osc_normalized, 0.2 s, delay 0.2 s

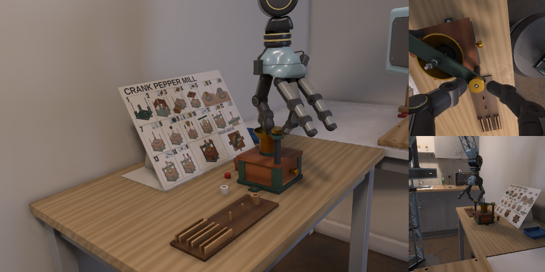R 507 304 998, 0 0 -100, -84 -54 0, 31, tips 0 -28 176, 30 124 157, 0 26 178, -30 125 157. Base. Camera -302 478 1212, 96 0 -28, -2 -100 -6

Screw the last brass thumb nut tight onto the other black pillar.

[-0.004, 0.000, -0.001, 0.001, 0.000, -0.498, 0.70, 0.000, 0.000, 0.000, 0.000, 0.000, 0.000, 0.000, -0.011, -0.003, 0.000, -0.006, 0.006, 0.000, 0.000, 0.000]
